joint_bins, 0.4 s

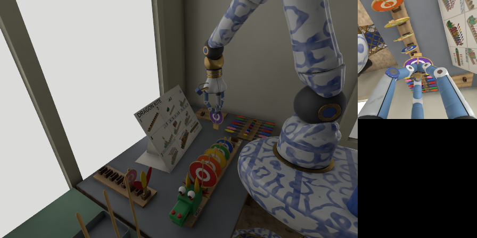R joints -25 17 -45 124 10 48 22, 386 -107 249, -8 -5 -100, 67 -75 -1, 1, tips 0 -7 146, 7 2 146, -9 6 147. Torso joints 574. Base. Camera 114 580 592, 50 -73 -46, -84 -54 -4

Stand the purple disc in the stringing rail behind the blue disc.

167 131 143 162 142 78 50 0 128 128 128 128 128 128 128 128 128 128 128 128 128
